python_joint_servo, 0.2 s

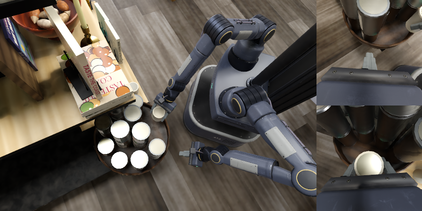R joints -49 82 -7 83 116 8 42, 408 277 119, 20 54 -81, 94 -35 0, 68. L joints 130 56 57 133 28 -14 54, 224 442 140, 57 6 -82, 10 -99 0, 0. Torso joints 106. Camera 393 640 1158, 2 -37 -93, -95 -30 10
right.servo_j([-0.852, 1.438, -0.125, 1.446, 2.030, 0.137, 0.730])
right.gripper.move(0.068)
left.servo_j([2.265, 0.979, 0.995, 2.327, 0.490, -0.250, 0.935])
left.gripper.move(0.000)
torso.move(0.106)

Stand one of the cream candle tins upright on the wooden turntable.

right.servo_j([-0.715, 1.534, 0.179, 1.277, 1.875, -0.110, 0.645])
right.gripper.move(0.059)
left.servo_j([2.264, 0.983, 0.993, 2.325, 0.489, -0.252, 0.933])
left.gripper.move(0.001)
torso.move(0.107)
